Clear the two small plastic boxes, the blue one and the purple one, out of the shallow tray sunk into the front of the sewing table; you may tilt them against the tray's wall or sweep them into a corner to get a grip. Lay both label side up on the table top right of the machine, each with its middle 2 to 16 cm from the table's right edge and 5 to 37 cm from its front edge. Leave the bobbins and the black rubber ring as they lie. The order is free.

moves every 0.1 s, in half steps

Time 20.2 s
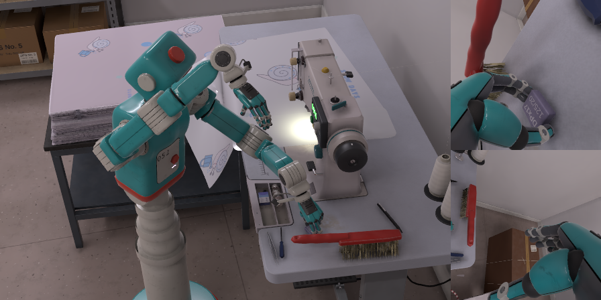C538 R506740582500600500578500437063t510492581i514569582m503570583r492570580l481569568e448735586 L541836586516598508456500590038t510494582i516446583m503447583r494473538l485473534e504806647

L494474502t500512500i500487500m501486500r500500503l501501502
L489464509t500508500r500501502l501501503
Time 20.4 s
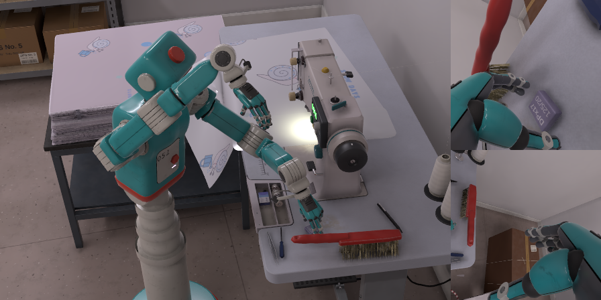C538 R506740582500600500578500437063t510492581i514569582m503570583r492570580l481569568e448735586 L541833586516598507456500590059t510504582i516435583m504435583r494473540l486474536e505806648

L481462521500504500500r500501502
L462474540497512499500r500501502l500500502
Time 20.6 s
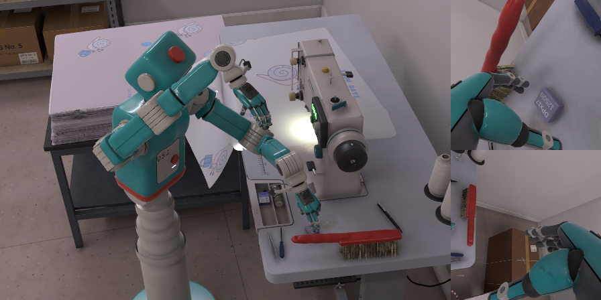C538 R506740582500600500578500437063t510492581i514569582m503570583r492570580l481569568e448735586 L539830589516598507458501591060t510505582i516435583m504434583r494474541l486475537e505805650

L446488557497518499500
L435498568497520499500r500500501l500500501
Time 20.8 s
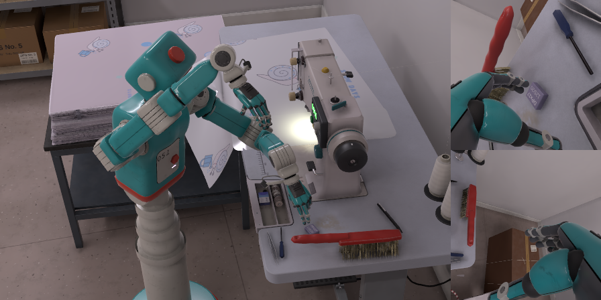C538 R506740582500600500578500437063t510492581i514569582m503570583r492570580l481569568e448735586 L532829596517598504465502594060t510504582i516435583m504434583r494474542l486474538e505807658

L433500574496522500500l500500501
L434502571496524500500r500499501l500500501
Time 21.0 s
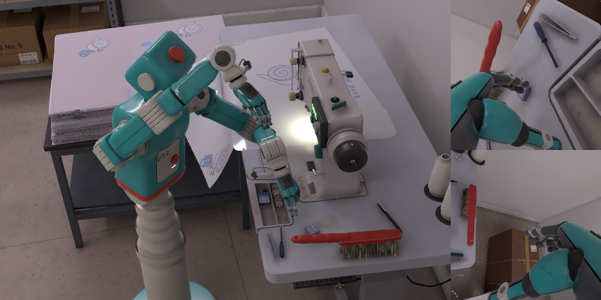C538 R506740582500600500578500437063t510492581i514569582m503570583r492570580l481569568e448735586 L525829604518598501473504596060t510504582i516435583m504434583r494474543l486475539e503808668

L437502568497522499500
L442502559497518499500
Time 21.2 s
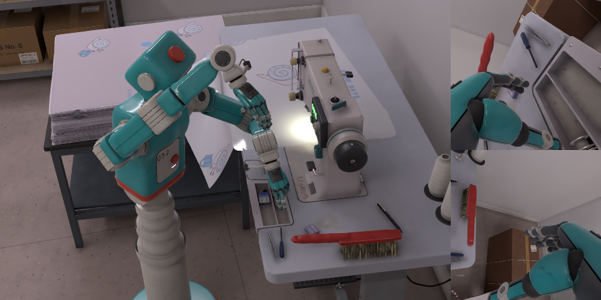C538 R506740582500600500578500437063t510492581i514569582m503570583r492570580l481569568e448735586 L519829611518598499480505598060t510504582i516435583m504434583r494474543l486475539e501807678

L450502551497516499500
L459504543498514501500
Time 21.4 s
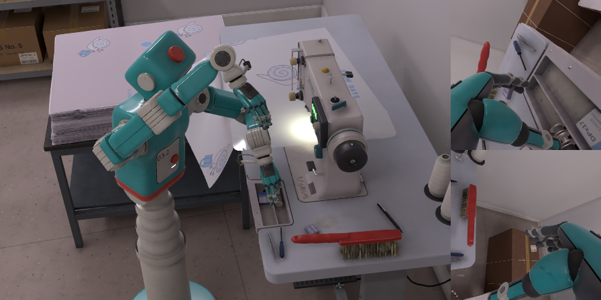C538 R506740582500600500578500437063t510492581i514569582m503570583r492570580l481569568e448735586 L514830616519598496486506599060t510504582i516435583m504434583r494474543l486474539e499804686

L467506535498512501500
L477512523
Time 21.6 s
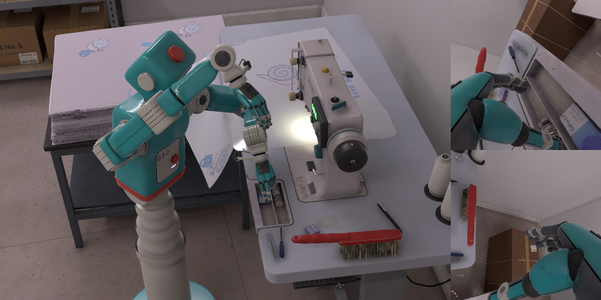C538 R506740582500600500578500437063t510492581i514569582m503570583r492570580l481569568e448735586 L511831619518598495490507599060t510504582i516435583m504434583r494474543l486474539e498801691

L486516512500502500500
hold
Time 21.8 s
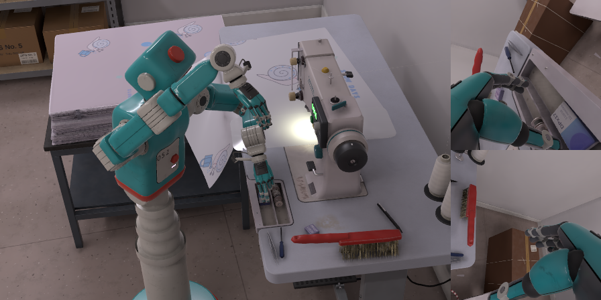C538 R506740582500600500578500437063t510492581i514569582m503570583r492570580l481569568e448735586 L510832620518598495490507599060t510504582i516435583m504434583r494474543l486474539e497800692

L496502502
hold
hold
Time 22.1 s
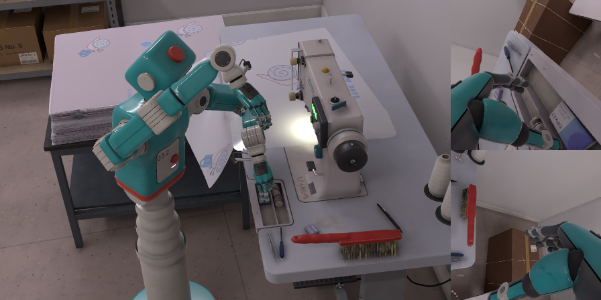C538 R506740582500600500578500437063t510492581i514569582m503570583r492570580l481569568e448735586 L510832620518598495490507599060t510504582i516435583m504434583r494474543l486474539e497800693

L498510501
L499522503
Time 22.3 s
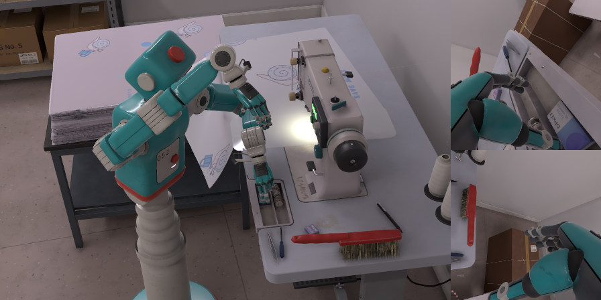C538 R506740582500600500578500437063t510492581i514569582m503570583r492570580l481569568e448735586 L511834620518598495490507599060t510504582i516435583m504434583r494474543l486474539e497801693

L497524503
L496520502
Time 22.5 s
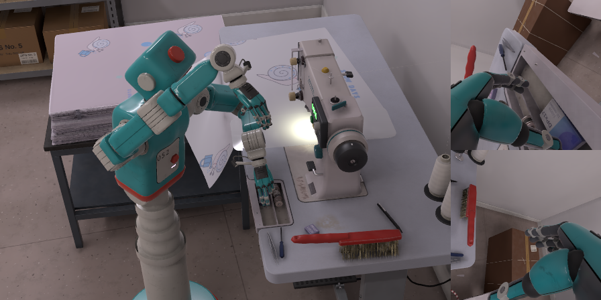C538 R506740582500600500578499437063t510492581i514569582m503570583r492570580l481569568e448735586 L511837621518598495490507599060t510504582i516435583m504434583r494474543l486474539e496801693

L496516500
L497510499
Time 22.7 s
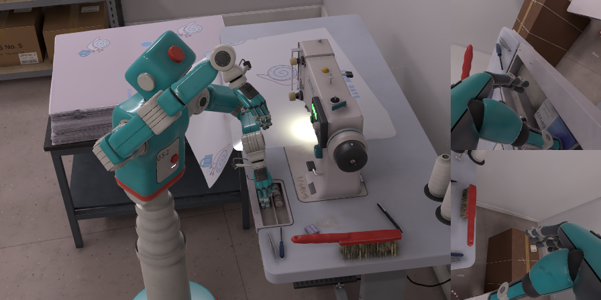C538 R506740582500600500578499437063t510492581i514569582m503570583r492570580l481569568e448735586 L510838621518598495490507599060t510504582i516435583m504434583r494474543l486474539e495802693

L499504492
L498500486
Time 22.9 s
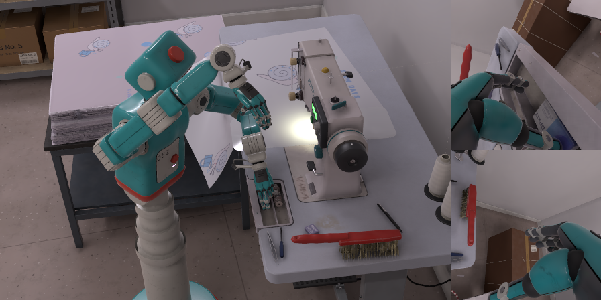C538 R506740582500600500578499437063t510492581i514569582m503570583r492570580l481569568e448735586 L511839619518598495490507599061t509505582i516435583m504434583r494474543l486474539e495803692

L500498478t501499500
L501498476t501498500
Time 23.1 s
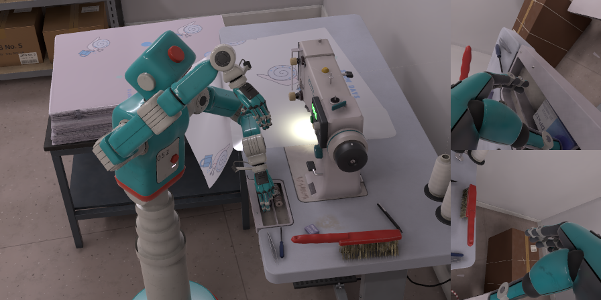C538 R506740582500600500578500437063t510492581i514569582m503570583r492570580l481569568e449735586 L511839617518598495490507599061t510505582i516435583m504434583r494474543l486474539e496805690

L501498476
L499498481
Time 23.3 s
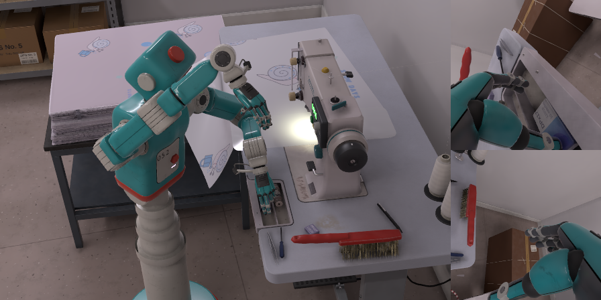C538 R506740582500600500578500437063t510492581i514569582m503570583r492570580l481569568e449735586 L511839615518598495490507599060t510504582i516435583m504434583r494474543l486474539e496807687

L498492490502500499500
L497488499504500500500
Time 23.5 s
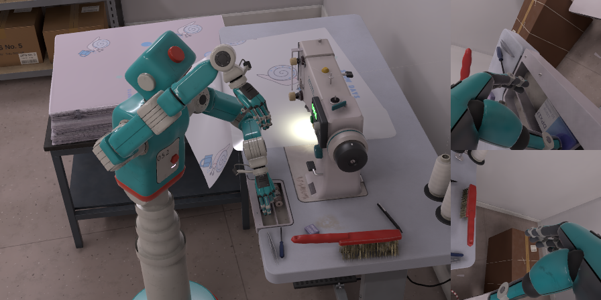C538 R506740582500600500578500437063t510492581i514569582m503570583r492570580l481569568e448735586 L511838614518598496490506599059t510503582i516435583m504434583r494474543l486474539e496808686

L496490512506498500500
L497496523506498500500
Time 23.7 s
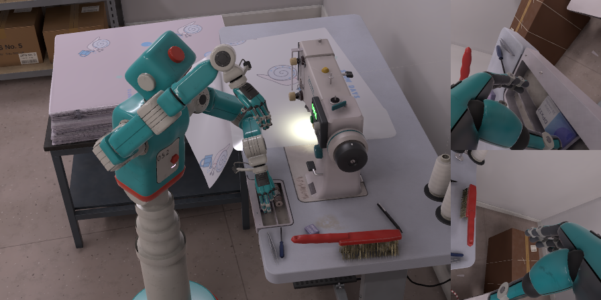C538 R506740582500600500578500437063t510492581i514569582m503570583r492570580l481569568e448735586 L511837616518598499489503599059t510503582i516435583m504434583r494474543l486474539e497807686

L496500528507500501500
L496502528505500502500
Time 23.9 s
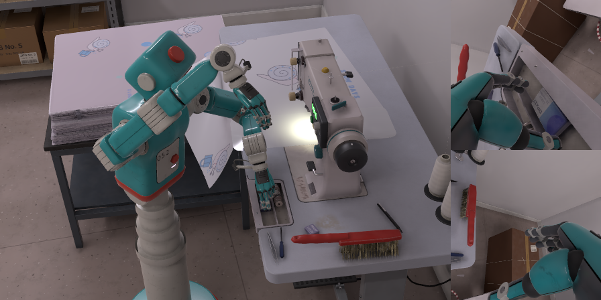C538 R506740582500600500578499437063t510492581i514569582m503570583r492570580l481569568e448735586 L511837619517598501489501599059t510503582i516435583m504434583r494474543l486474539e497805688

L496500517
hold
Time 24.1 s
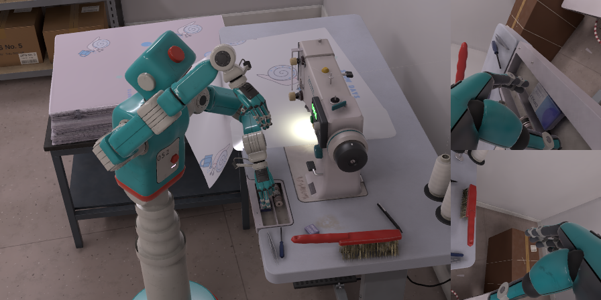C538 R506740582500600500578499437063t510492581i514569582m503570583r492570580l481569568e448735586 L511837620517599502489500599059t510503582i516435583m504434583r494474543l486474539e497804690

hold
L496502495
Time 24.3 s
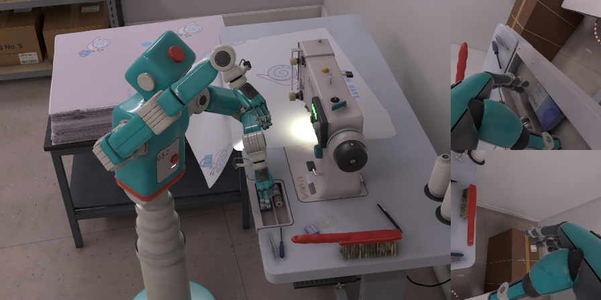C538 R506740582500600500578500437063t510492581i514569582m503570583r492570580l481569568e448735586 L511838620517599502489500599059t510503582i516435583m504434583r494474543l486474539e497804690

L497504493
L498510494
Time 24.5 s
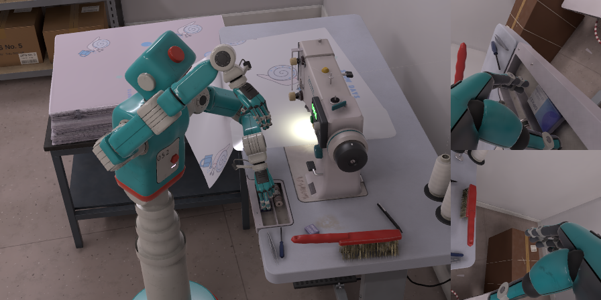C538 R506740582500600500578500437063t510492581i514569582m503570583r492570580l481569568e448735586 L511838619517599502489500599059t510503582i516435583m504434583r494474543l486474539e497805689

L497516499
L496516500
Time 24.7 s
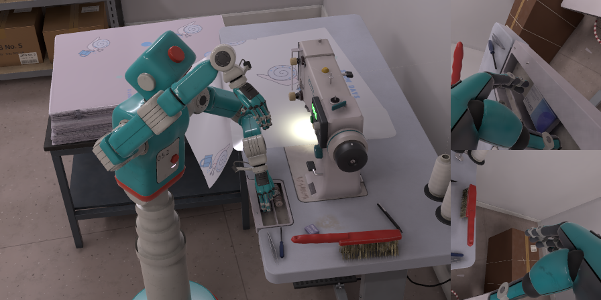C538 R506740582500600500578500437063t510492581i514569582m503570583r492570580l481569568e448735586 L511840619517599502489500599059t510503582i516435583m504434583r494474543l486474539e496806689

L496512500
hold
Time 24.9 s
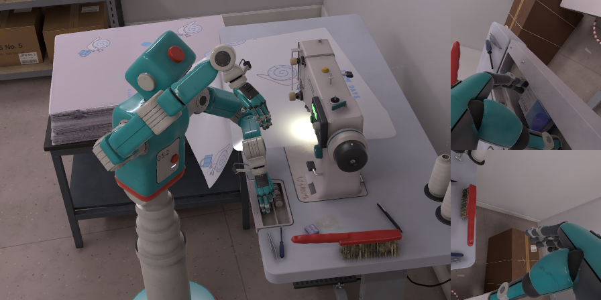C538 R506740582500600500578499437063t510492581i514569582m503570583r492570580l481569568e448735586 L511842619517599502489500599059t510503582i516435583m504434583r494474543l486474539e496806689

L498500501
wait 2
Lt500493500i500506500m500506500
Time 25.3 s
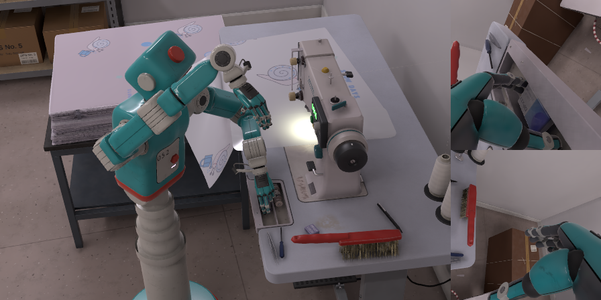C538 R506740582500600500578500437063t510492581i514569582m503570583r492570580l481569568e448735586 L511842619517599502489500599059t510503582i516435583m504434583r494474543l486474539e496806689

Lt500495501i500502501m500501500
Lt500491501i500504501m500504500
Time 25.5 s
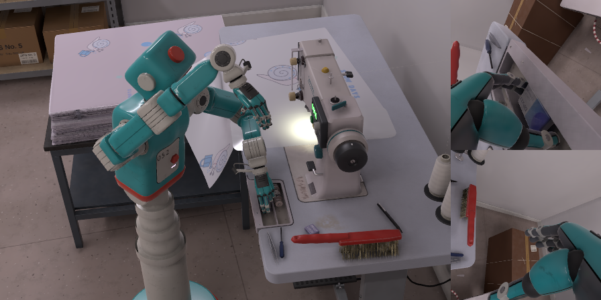C538 R506740582500600500578500437063t510492581i514569582m503570583r492570580l481569568e448735586 L511842619517599502489500599051t510499582i516438583m504437583r494474543l486474539e496806689

Lt500496500i500504500m500505500
Lt500498499i500508499m500505500
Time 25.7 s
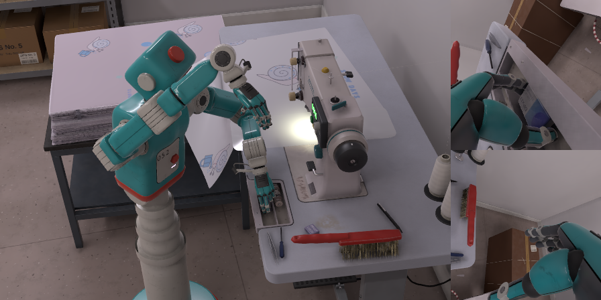C538 R506740582500600500578500437063t510492581i514569582m503570583r492570580l481569568e448735586 L511842619517599502489500599047t510495583i515439584m504438583r494474543l486474539e496806689

Lt500499499m500505500
Lt500503500i500497500m500505500
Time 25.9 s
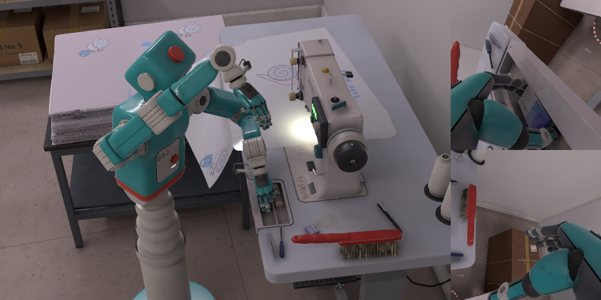C538 R506740582500600500578500437063t510492581i514569582m503570583r492570580l481569568e448735586 L511842619517599502489500599045t510497582i516443583m504442583r494474543l486474539e496806689

Lt500494500i500500501m500502500
Lt500486499i500505500m500504499r500500499l500499499
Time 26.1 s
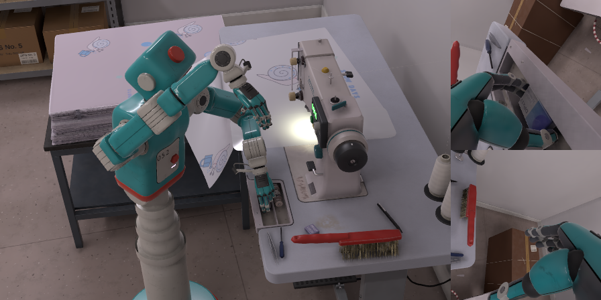C538 R506740582500600500578500437063t510492581i514569582m503570583r492570580l481569568e448735586 L511842619517599502489500599046t510498582i516441583m504443583r494474543l486474539e496806689

Lt501478497i499510499m500506498r500500498l501500498
L498496501m500509498
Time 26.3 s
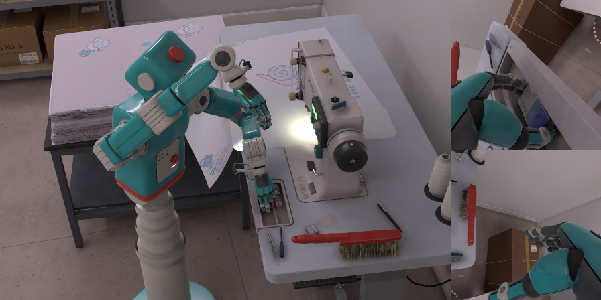C538 R506740582500600500578499437063t510492581i514569582m503570583r492570580l481569568e448735586 L511842619517599502489500599042t510494582i516443583m504442583r494473543l486474538e496806689

L498484501t501481497i499510499m500511498r500500498l501500498
L497470499i499511499r500500498
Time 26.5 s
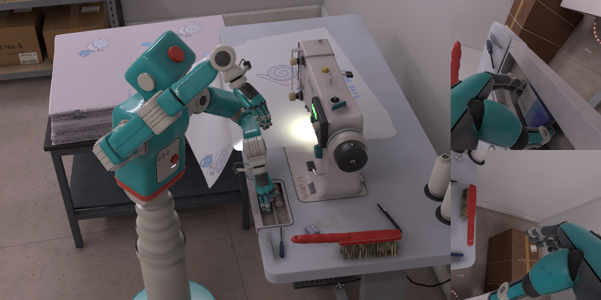C538 R506740582500600500578500437063t510492581i514569582m503570583r492570580l481569568e448735586 L511840619517599502489500599041t510494582i515443583m504442582r494474541l486474537e496806689

L500456494l500500498
L505450485r500500498
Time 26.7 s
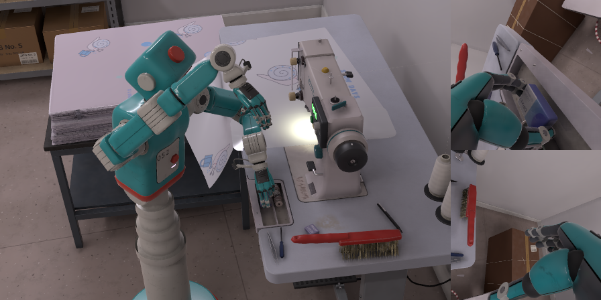C538 R506740582500600500578499437063t510492581i514569582m503570583r492570580l481569568e448735586 L511836618517599501489500599041t510494582i515443583m504443582r494474540l486474536e497804688

L521462461
L534480436
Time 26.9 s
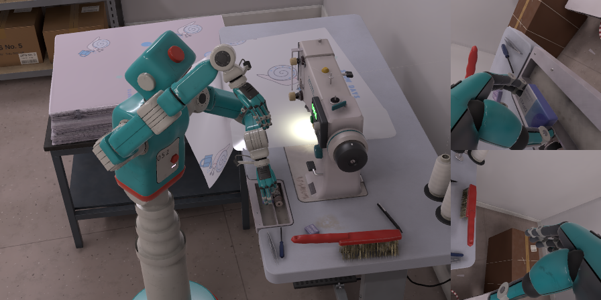C538 R506740582500600500578499437063t510492581i514569582m503570583r492570580l481569568e448735586 L513831615517599502489500599041t510494582i515443583m504443582r494474539l486474535e500805684

L539492423
L542496419
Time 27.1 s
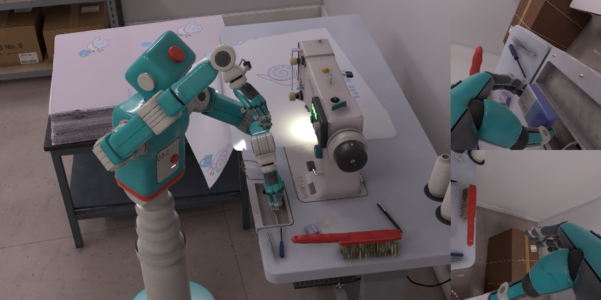C538 R506740582500600500578500437063t510492581i514569582m503570583r492570580l481569568e448735586 L518831606517599502489500599041t510494582i515443583m504443582r494474539l486474535e502808674

L540498425i500510500r500499499l500499499
L535498433
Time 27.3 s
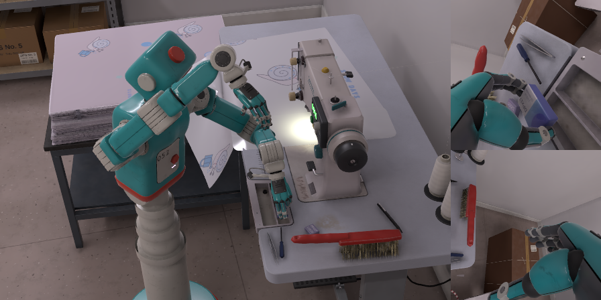C538 R506740582500600500578499437063t510492581i514569582m503570583r492570580l481569568e448735586 L523831598517599502489500599041t510494582i515443583m504443582r494474539l486474535e504809665

L528502443
L524510453
